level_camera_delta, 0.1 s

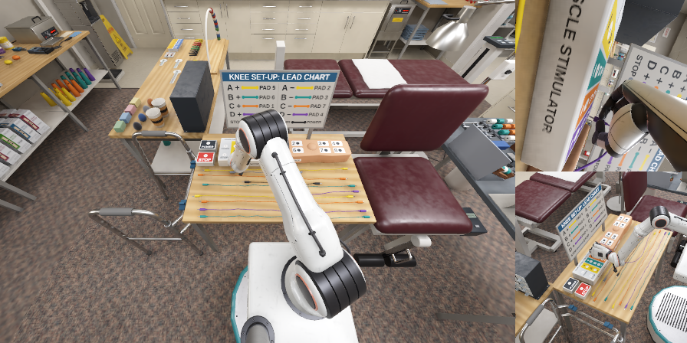R 50 767 760, 81 35 48, -50 -4 87, 0, tips 26 54 154, 26 80 157, 9 64 89, -15 62 79, -32 60 72. Base. Head 0 54. Camera 864, 0 81 58, 100 0 0

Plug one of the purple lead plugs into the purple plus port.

R500506500500500499501t502510495i501492496m500500500r500500499l500501499
